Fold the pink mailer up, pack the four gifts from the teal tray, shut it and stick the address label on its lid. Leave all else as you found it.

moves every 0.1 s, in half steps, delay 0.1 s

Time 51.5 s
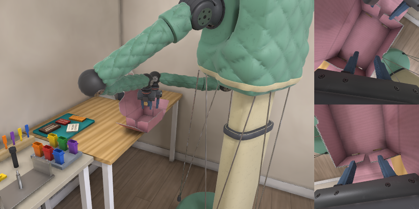C524 R498686658497600494410499543056e626637662 L488672623502596528600501490041e435588497

L472468435501464501500
L470474432501464501495
L467482432503464500500
L467490429503462500495
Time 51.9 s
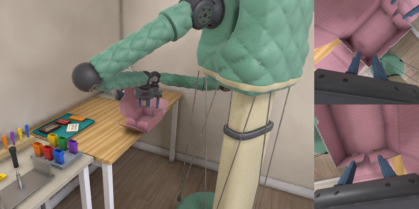C524 R498686658497600494410499543056e626637662 L482665611494596529599502513030e434577485

L465498428501464501500
L462502430501464501495
L464508432501464501500
L462512433501464501495
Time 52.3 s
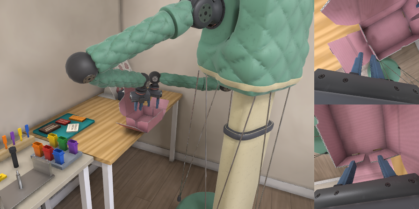C524 R498686658497600494410499543056e626637662 L474664595486595527591502542020e433565474

L464518435501464501500
L465520442501464501495
L468522447501464501500
L471526453501464501500
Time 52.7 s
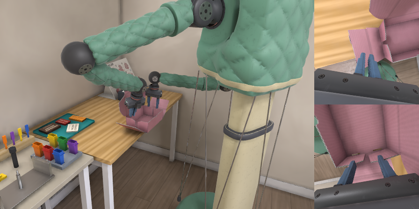C524 R498686658497600494410499543056e626637662 L466668581478595524577501564009e433555468

L474528462501464501500
L476530470503462500491e504508499
L482532481503462500500e507522501
L486530489501466501500
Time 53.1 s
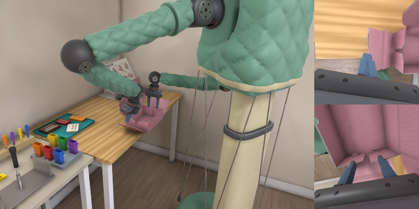C524 R498686658497600494410499543056e626637662 L460674573473594519557500582000e433554466

L493518493500478503500
hold
hold
hold
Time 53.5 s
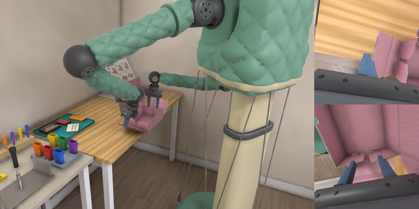C524 R498686658497600494410499543056e626637662 L458678572469594515543500590000e435558466

R503512500499500499489
R504512499
hold
hold
hold
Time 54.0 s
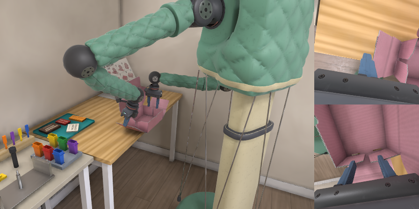C524 R498686658496600494410499543056e626637662 L458678572469594515543500590000e435558466

hold
hold
hold
L503498500
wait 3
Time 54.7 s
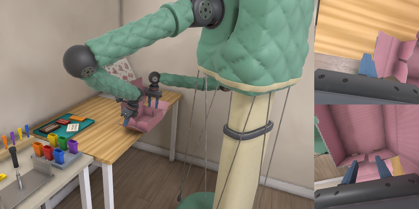C524 R498687658497600494410500543045e626637662 L458678572469594515543500590000e435558466

L491530506
L484556515
L495532532504502499500
L512486547508504500500
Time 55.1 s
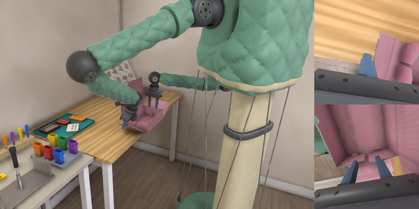C524 R498687658497600494410500543045e626637662 L456684573469594515543500590000e437563467

R504508499499500499500 L522464554513504502500
L523468558513504502500
L519474560513504502500
L518474561514506500520
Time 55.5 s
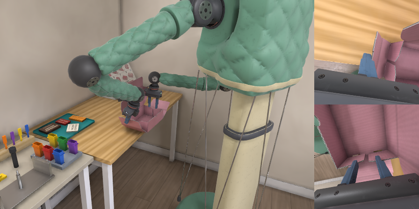C524 R498687658497600494410500543045e626637662 L459679585469592523546493589000e438568469

L522472562518508496500
L525472560521510493540
L525482557524512490540e497506508
L524496553521510490537
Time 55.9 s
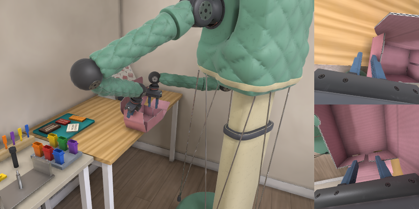C524 R498687658497600494410500543045e625637662 L463674597474589537550480584034e438571470

L522510554516508493500
L526520555509504497505
L525530546
L521536536499498501488
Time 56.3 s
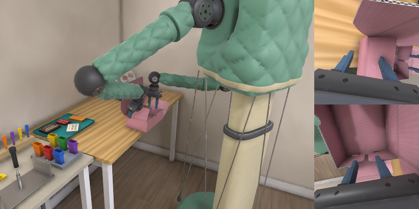C524 R498687658497600494410500543045e626637662 L467676607479587546553471580065e440578473

L515536524496498501500
L514538520494498503487
L508538509493498504500
R506504500 L506540500493496504500e513532521
